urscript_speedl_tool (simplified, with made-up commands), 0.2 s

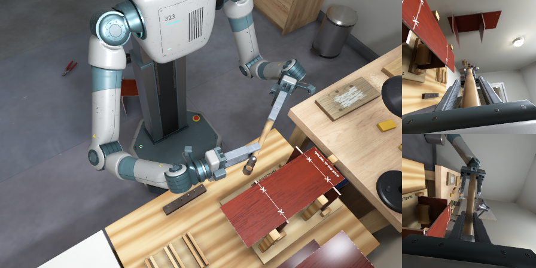R 197 877 485, 92 0 40, 0 -100 -1, 23. L 257 880 590, -45 0 -90, 3 -100 -2, 57. Base. Camera 1987, 3 85 52, 100 -3 0

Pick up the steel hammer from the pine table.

right: speedl(in_tool([0.000, 0.000, 0.000, 0.00, 0.00, 0.00]), a=5)
right: rq_move(254)
left: speedl(in_tool([0.001, 0.000, 0.001, 0.00, 0.00, 0.00]), a=5)
left: rq_move(214)
set_base([0.000, 0.000, 0.00])
